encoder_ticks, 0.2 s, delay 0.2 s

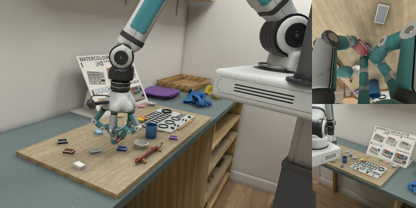R joints -45 41 112 1 27 104, 400 344 72, 0 1 -100, 50 -87 -1, 24, tips 0 -31 146, 26 -8 108, 8 12 147, -9 12 146, -26 -8 109. Torso joints 779. Base. Camera -187 875 406, 62 -74 -27, -75 -65 9
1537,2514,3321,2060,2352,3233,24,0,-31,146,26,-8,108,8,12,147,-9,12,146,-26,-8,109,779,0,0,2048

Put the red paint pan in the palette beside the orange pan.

1688,2489,3361,2046,2339,2831,9,0,-23,143,25,-8,108,6,6,146,-7,6,144,-26,-8,108,779,0,0,2048
